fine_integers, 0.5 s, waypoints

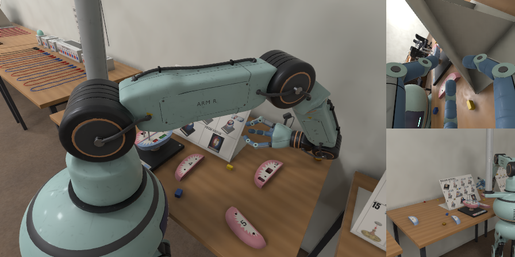R 424 261 134, -73 65 -22, 17 -14 -98, 41, tips 0 -28 146, 25 14 146, -24 14 146. Base. Camera 102 -345 598, 14 80 -58, 99 -14 4
42372,26100,13351,-16717,-7494,5948,4056,0,-2836,14649,2455,1403,14636,-2437,1421,14618,0,0,0

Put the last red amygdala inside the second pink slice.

44564,23766,13351,-16700,-7490,5951,4083,0,-2833,14654,2533,1455,14647,-2443,1435,14612,-79,-8,2
